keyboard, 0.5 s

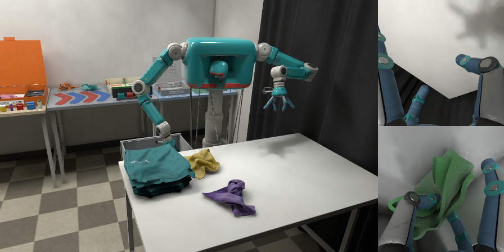R -80 889 1615, 29 95 10, 89 -31 35, 6, tips 0 -10 120, 75 0 122, 0 10 121, -75 0 122. L 538 517 1520, 6 94 -33, -26 34 90, 60, tips 0 37 123, 95 0 110, 0 -37 123, -95 0 110. Base. Camera 1615, 1 39 92, 100 -3 0

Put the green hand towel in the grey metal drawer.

R> a26 f26 s14 i1 l2 x6
